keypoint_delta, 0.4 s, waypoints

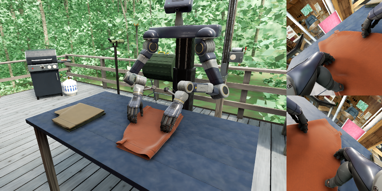R -39 478 948, 9 99 -6, -41 -2 -91, 83, tips 15 -2 124, 21 95 125, 4 96 125, -13 96 121, -27 95 107. L 126 477 843, -9 99 5, 63 2 78, 83, tips 15 2 124, 21 -96 126, 4 -95 126, -13 -96 122, -28 -96 107. Base. Camera 1302, -1 33 94, 100 2 0

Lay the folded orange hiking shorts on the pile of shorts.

R500506499499500496502500504t500500500i500500500m499500500r500499500l500502499 L500505500497499497503499504t500499500i500500500m500500500r500500500l500499500 B500500500
